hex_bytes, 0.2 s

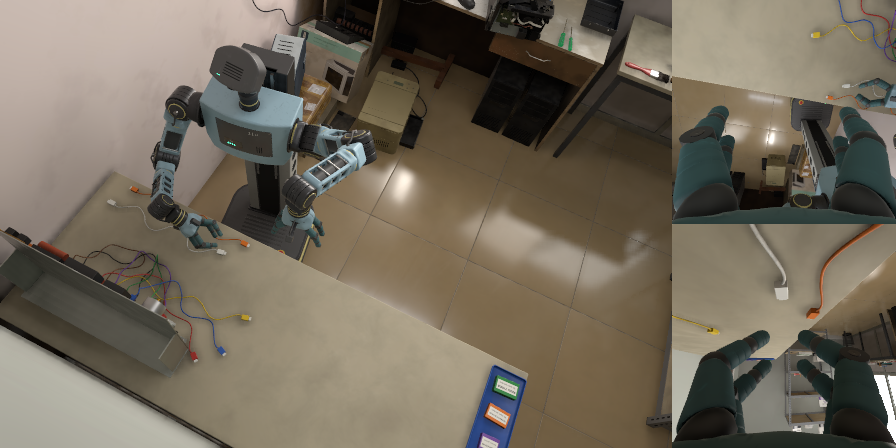R -300 1629 760, 72 66 -21, 28 0 96, 29, tips 19 -22 131, 19 22 131, -19 23 131, -19 -22 131. L -1 1269 627, 0 100 0, -96 0 28, 112, tips 19 66 131, 19 -66 131, -19 -66 131, -19 66 131. Base. Camera 1730, 8 89 46, 100 -8 0

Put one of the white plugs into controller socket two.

8D07F391C7A17527C9BE6800800800800800800800800800800800800800800800800800800000800800800800800800800800800800800800800800800
